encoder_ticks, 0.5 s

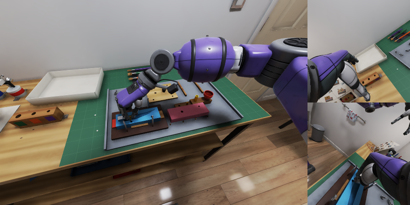R joints 117 40 -96 108 118 -47 -46, 428 9 87, -3 15 -99, -17 97 15, 0, tips 15 37 125, 16 55 126, 6 44 67, -10 41 60. L joints 143 76 -76 106 87 -92 30, 477 353 328, 0 0 -100, -100 0 0, 96, tips 15 12 123, 21 -106 124, 4 -106 125, -13 -107 122. Torso joints 389. Base. Head -14 48. Camera 176 -19 426, 65 -16 -74, -24 -97 0
3385,2507,955,3274,3388,1513,1521,0,15,37,125,16,55,126,6,44,67,-10,41,60,3671,2908,1188,3259,3038,1002,2393,96,15,12,123,21,-106,124,4,-106,125,-13,-107,122,389,0,0,2048,1889,2594

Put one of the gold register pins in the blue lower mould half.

3425,2488,929,3291,3336,1507,1585,0,16,43,123,17,49,124,6,44,66,-10,41,60,3670,2909,1188,3259,3038,1003,2393,96,15,12,123,21,-106,124,4,-106,125,-13,-107,122,389,0,0,2048,1889,2594
